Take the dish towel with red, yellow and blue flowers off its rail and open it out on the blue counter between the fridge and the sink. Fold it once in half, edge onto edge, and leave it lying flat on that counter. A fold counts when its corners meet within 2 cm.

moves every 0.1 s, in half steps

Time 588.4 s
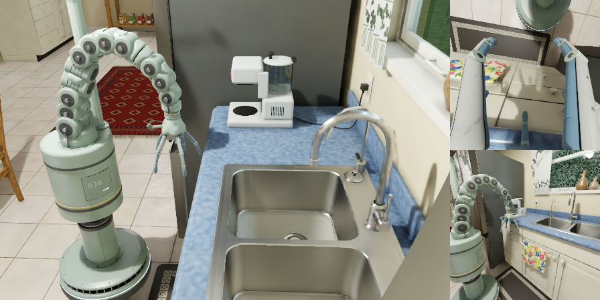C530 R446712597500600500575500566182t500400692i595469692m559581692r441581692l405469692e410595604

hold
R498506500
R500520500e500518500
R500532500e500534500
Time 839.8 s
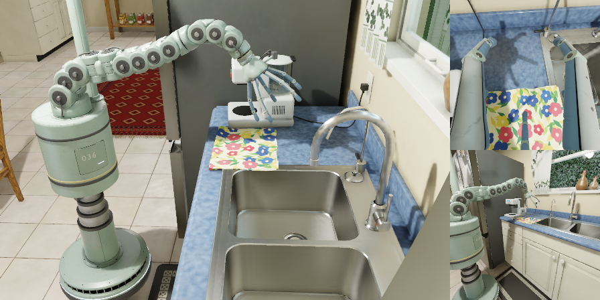C530 R546648589558580488426547452182t500400691i596469692m559581692r441581692l405469692e450599605

R500454500e500454500
R500454500e500454500
R502460500e500456500
R502470500e502468500
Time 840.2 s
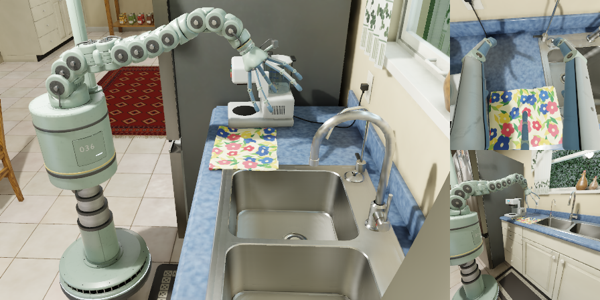C530 R546639589558580488425547452182t500400691i596469692m559581692r441581692l405469692e450589605

Re500486500
hold
hold
hold
hold
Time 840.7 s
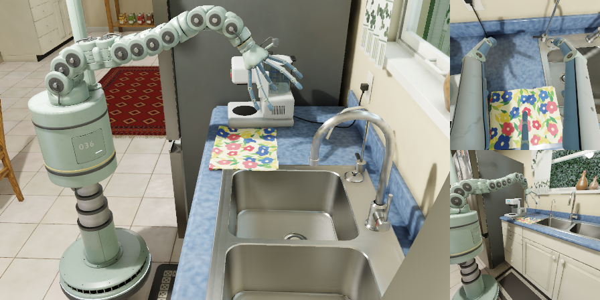C530 R546638589558581488425546452182t500400691i596469692m559581692r441581692l405469692e450587605

hold
Rt500498498r500500498l500500498
hold
Rt500500499r501499499l502501499
Rt500503501r503495501l506502501
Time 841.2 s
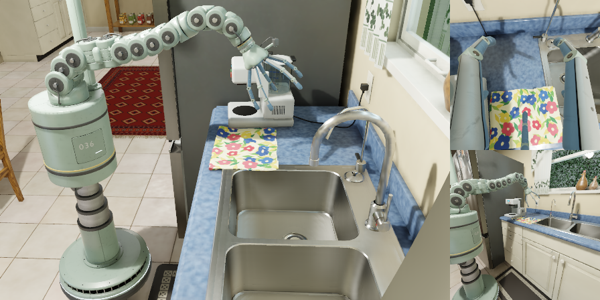C530 R546638589558581488425546452182t500399690i596469692m559581692r442580690l407470690e450587605

Rt500504501r504494501l507502501
Rr504495501l507502501
Rt500502500r504495500l506502500
Rt500502500r504495500l506502500
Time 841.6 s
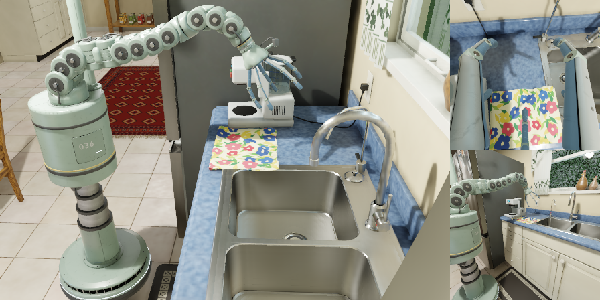C530 R546638589558581488425546452178t500403691i596469692m559581692r448572691l416473691e450587605

Rt500503500r504495500l506502500
Rt500504501r504495500l505502500
Rt500504501
Rt500504501
Rt500503500
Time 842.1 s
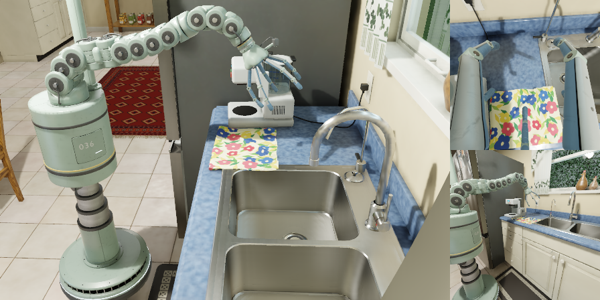C530 R546638589558581488425546452170t500409692i596469692m559581692r452566691l422475691e450587605

R494508504500496504500t500503500e500518496
R481520511498488508500t500504500e507538486
R473534515497484514500t500504500e503540488
R467540518497482516500t500504500e503526488
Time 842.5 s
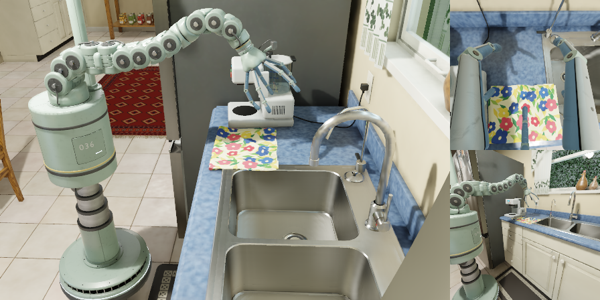C530 R542642592554583490427542447166t500414692i596469692m559581692r452566691l422475691e451594604

R461544522495478520500t500505500e498512490
R461550522495476522500t500505500e498510496
R461546524497476522500t500505500e498500496
R461546526497476520500t500504500e492486490
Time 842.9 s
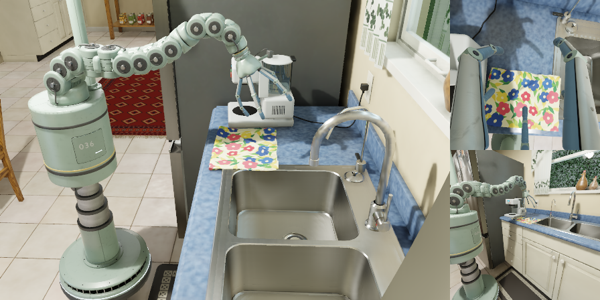C530 R534652597543590495431530434162t500420692i596469692m559581692r452566691l422475691e451598603

R459548522495478522500t500504500e492478496
R457546524495476522500t500504500e496482502
R461548528495476520500t500504500e498474508
R459554520497478520500t500504499e500480508
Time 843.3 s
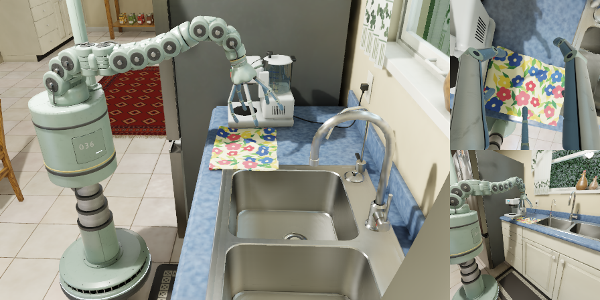C530 R525663602530595498440517422158t500426692i596469692m559581692r452566691l422475691e450594603

R455546520497480520500t500503499
R457550524499480520500t500503499
R459550522499480520500e510522510
R457550520497480520500t500502500e509510518
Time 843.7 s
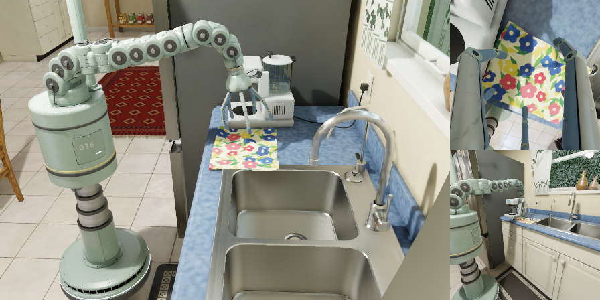C530 R515673607517599500451509414155t500430690i596469692m559581692r452566691l422475691e450595605

R457552522497480520500e511516521
R461562520499482520500e515538519
R469574513499484520500t500499500e523558525
R482562509499490514500e519548523
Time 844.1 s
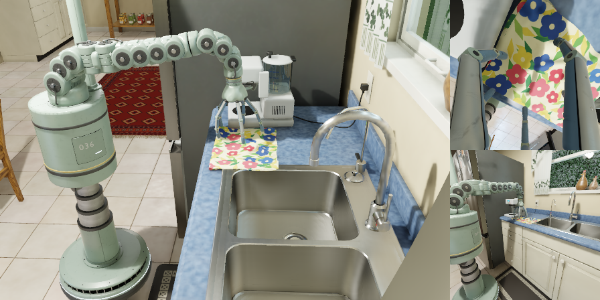C530 R506687611502600501462501407155t500431691i596469692m559581692r452566691l422475691e453601609

R494536504e511522513
R498520500e504506504
R500518500500500500500e502504504
R500514500e504506504
